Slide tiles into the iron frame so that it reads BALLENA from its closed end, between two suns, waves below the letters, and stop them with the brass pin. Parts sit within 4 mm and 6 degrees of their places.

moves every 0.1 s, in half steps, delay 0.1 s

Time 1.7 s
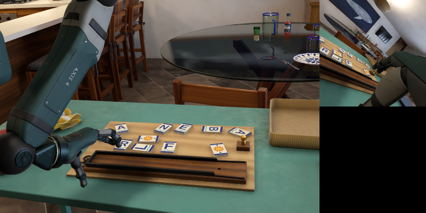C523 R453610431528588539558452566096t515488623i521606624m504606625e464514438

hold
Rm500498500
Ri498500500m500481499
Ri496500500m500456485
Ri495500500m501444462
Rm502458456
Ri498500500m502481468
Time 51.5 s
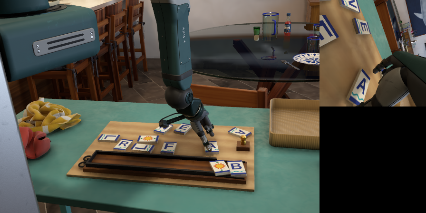C523 R527637500543590491521500598052t515502625i515593626m506544572e495499468

R501486420495492478500
R500498410497496477500
R502502409496498475500
R502504409495498473500
R501502411495500473500
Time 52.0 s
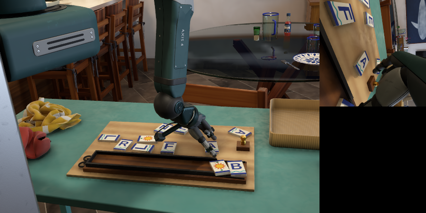C523 R527633479561579491515500599056t515498625i515595626m506544574e502503461

R501510429496500480500
R501518454497502486500
R502516478
hold
R501502497
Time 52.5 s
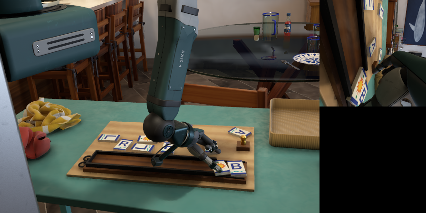C523 R527636466571570489515500599056t515498625i515595626m506544574e504510455

R501500497
hold
hold
R503510501
R503520501
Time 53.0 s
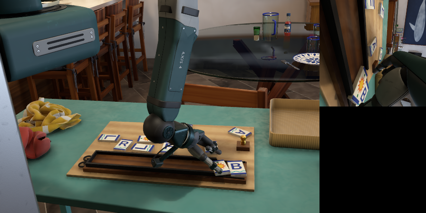C523 R528637466571570489516500599056t515498625i515595626m506544574e504511455

R502522499
R500516500
R500510500
hold
hold
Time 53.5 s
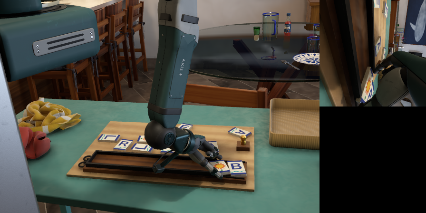C523 R528640466571570488516500599057t515498625i515595626m506544574e504514455

Rt500505500i500495500
Rt500511500i500489500
Rt500511500i500501500
Rt499500500i500499500
Rt500502500i501497500m500500498
Rm500500497
Ri501495500m500500497
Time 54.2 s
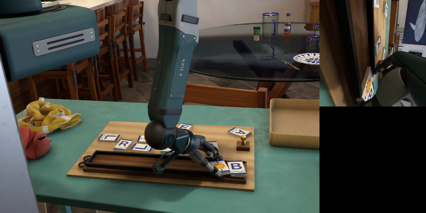C523 R528640466571570489516500599048t515504625i515590625m506544573e504514455

Rt500505500i500495500m500500497
R499500498500500500500m500500497
R504498500501506506500t500505500m500500497
R512498501503510514500
R516496501504516520500
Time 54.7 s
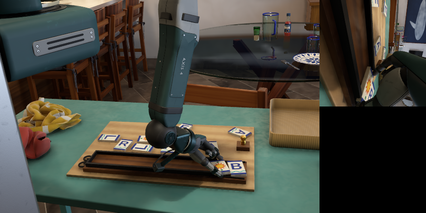C523 R529640466567573487519500598046t515505624i514588625m506544568e505512454

R514496501506518524500
R513496502506518524500t500505500i501495500m500500499
R512498501506520524500
R512498501508520523500
R512498501509522520500
